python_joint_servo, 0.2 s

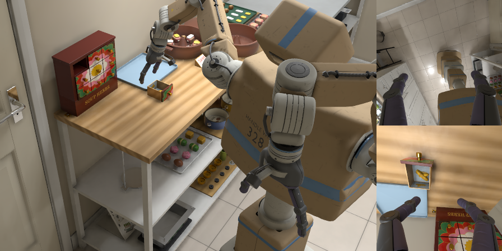R joints 48 135 -111 90 -21 18 41, -74 -761 126, 9 -28 -96, 95 31 0, 76, tips 0 -47 146, 0 46 146. L joints 161 -2 -146 76 -70 81 -127, 364 187 458, 0 0 -100, 0 -100 0, 126, tips 0 75 146, 0 -74 147. Torso joints 587. Base. Camera 927 516 1158, -55 -56 -62, -74 68 4
right.servo_j([0.836, 2.359, -1.946, 1.568, -0.363, 0.315, 0.720])
right.gripper.move(0.076)
right.move_thumb(0.000, -0.047, 0.146)
right.move_index(0.000, 0.046, 0.146)
left.servo_j([2.817, -0.038, -2.557, 1.327, -1.219, 1.413, -2.217])
left.gripper.move(0.126)
left.move_thumb(0.000, 0.075, 0.146)
left.move_index(0.000, -0.074, 0.147)
torso.move(0.587)
base.move(0.000, 0.000, 0.000)

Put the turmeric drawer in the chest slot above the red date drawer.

right.servo_j([0.915, 2.390, -2.090, 1.528, -0.327, 0.341, 0.675])
left.servo_j([2.816, -0.039, -2.556, 1.327, -1.219, 1.413, -2.216])
